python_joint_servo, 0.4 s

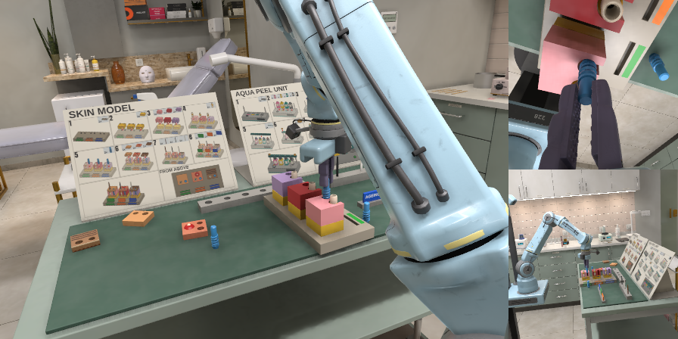R joints -29 32 -56 107 13 69 86, 514 -89 134, -1 1 -100, 56 -83 -1, 10. Torso joints 488. Camera -77 265 409, 89 -30 -34, -34 -94 -7
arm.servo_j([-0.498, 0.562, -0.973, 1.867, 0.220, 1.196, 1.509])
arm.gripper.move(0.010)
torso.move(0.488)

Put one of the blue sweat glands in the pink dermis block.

arm.servo_j([-0.491, 0.576, -0.962, 1.881, 0.248, 1.168, 1.503])
arm.gripper.move(0.006)
